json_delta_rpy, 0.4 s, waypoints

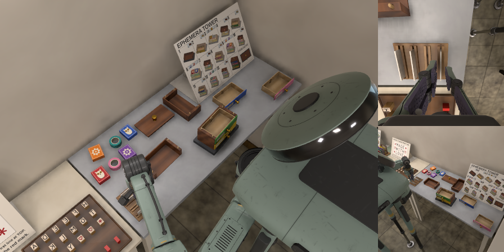R 506 234 869, 0 -1 -100, -100 3 0, 16. Base. Camera 56 503 2005, 39 -44 -81, -74 -67 0

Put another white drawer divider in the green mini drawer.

{"arm": {"position": {"x": 0.9, "y": 0.2, "z": -23.8}, "rotation": {"roll": 0.5, "pitch": -0.5, "yaw": -0.5}}, "base": {"forward": 0.0, "left": -0.2, "turn_left": 0.0}}
